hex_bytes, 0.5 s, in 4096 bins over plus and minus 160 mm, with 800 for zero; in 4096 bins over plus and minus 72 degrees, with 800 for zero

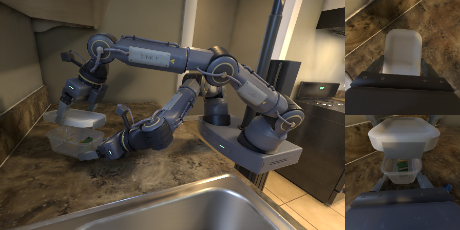R -218 287 441, -88 42 21, 23 0 97, 76. L -274 192 467, -45 89 7, 28 7 96, 97. Camera 307, 3 33 94, 100 -9 0

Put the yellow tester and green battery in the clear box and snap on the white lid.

8007FF8008008008005A678C7DB8F28058057F937D
